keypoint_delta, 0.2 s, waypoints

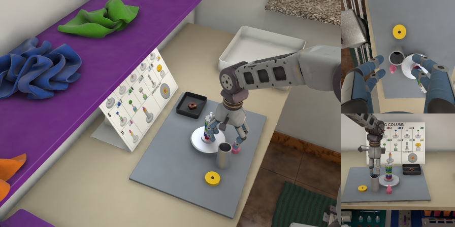R 181 828 713, -2 100 -3, -91 0 42, 62, tips 18 -39 147, 18 39 147, -18 39 147, -18 -39 147. Base. Camera 1821, 0 71 71, 100 1 0

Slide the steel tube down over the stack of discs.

R500513494508499502500501506t500500500i500500500m500500500r500501500 B500500500
